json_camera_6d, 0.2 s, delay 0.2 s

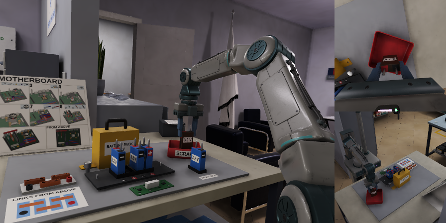R 79 88 919, -6 99 12, 94 2 35, 50. Base. Camera 289, 6 -99 -12
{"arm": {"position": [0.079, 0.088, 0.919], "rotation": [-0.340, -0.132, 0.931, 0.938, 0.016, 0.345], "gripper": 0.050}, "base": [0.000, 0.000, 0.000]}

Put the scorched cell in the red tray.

{"arm": {"position": [0.078, 0.108, 0.921], "rotation": [-0.340, -0.132, 0.931, 0.938, 0.017, 0.345], "gripper": 0.043}, "base": [0.000, 0.000, 0.000]}
